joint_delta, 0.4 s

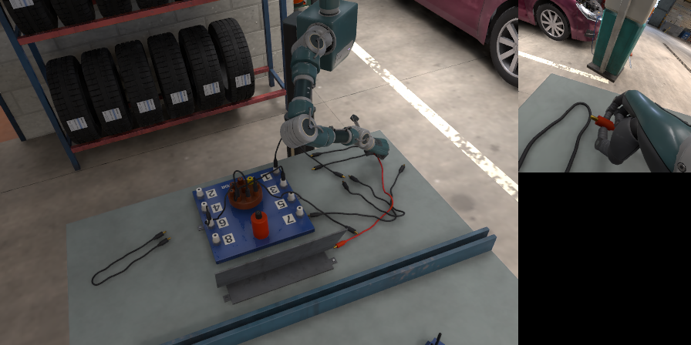R joints 48 60 -102 118 32 -21 43, 313 -66 5, -21 23 -95, 71 71 2, 4, tips 18 33 107, 19 59 108, 6 45 62, -10 43 55, -22 42 50. Torso joints 859. Base. Camera 865 -1444 1283, -48 55 -68, 80 59 -9

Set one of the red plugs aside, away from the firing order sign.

R485490504479491511500496t500508497i501492495m500500500r500500500l500500500 B500500500
